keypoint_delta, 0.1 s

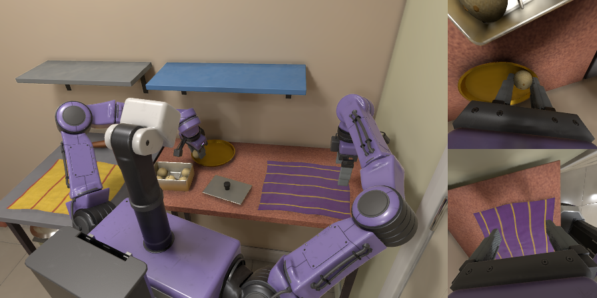R 325 627 721, 0 100 0, -23 0 -97, 94. L -143 706 961, 5 91 40, -75 -23 62, 36. Base. Camera 1536, -4 59 81, 100 6 0

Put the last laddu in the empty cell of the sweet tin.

R500500500 L500491498503501497497499502 B500500500
